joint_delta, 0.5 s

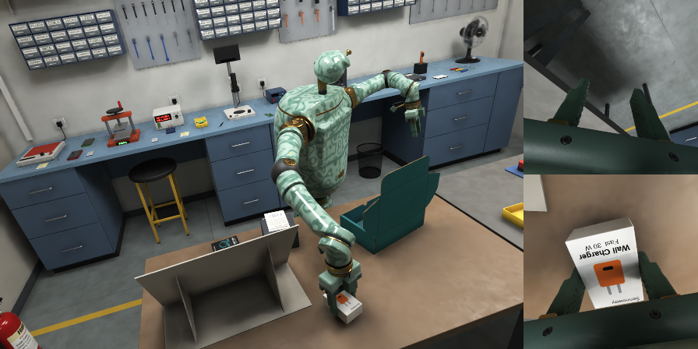R joints 103 68 -119 45 133 -83 17, 470 -670 33, 7 -2 -100, 32 95 0, 59. L joints 117 75 -101 133 120 -103 91, 395 309 151, 20 0 -98, -1 100 0, 51. Torso joints 314. Base. Camera 743 -1231 785, -59 66 -47, 79 60 -14

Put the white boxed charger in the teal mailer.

R661685510900361382791497 B500500500
